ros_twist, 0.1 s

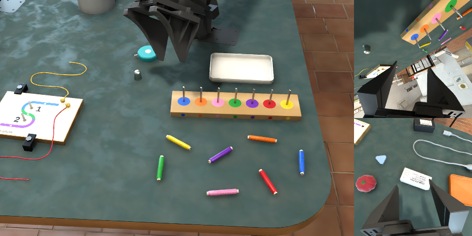R 302 -316 884, 68 16 -72, 49 -82 29, 75. L 296 298 885, 72 -4 -69, 50 71 49, 75. Camera 950 494 1417, -67 -19 -72, -26 97 -2

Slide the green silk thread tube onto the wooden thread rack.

right_twist: {linear: {x: 0.000, y: 0.000, z: 0.000}, angular: {x: 0.00, y: 0.00, z: 0.00}}
right_gripper: {position: 0.075}
left_twist: {linear: {x: 0.138, y: 0.032, z: -0.002}, angular: {x: -0.27, y: 0.31, z: 0.56}}
left_gripper: {position: 0.072}
